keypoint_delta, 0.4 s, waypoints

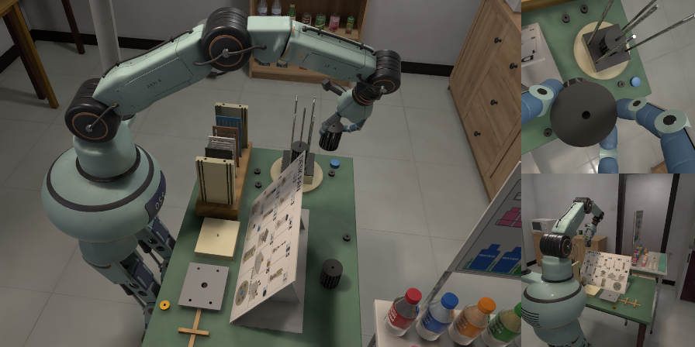R 233 696 877, -20 90 40, 83 -6 55, 41, tips 0 -53 146, 12 8 148, -16 9 148. Base. Camera 1041, 2 72 70, 100 -3 0

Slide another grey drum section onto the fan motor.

R469435614494499481452500485t500509500i496496498m505492497 B500500500
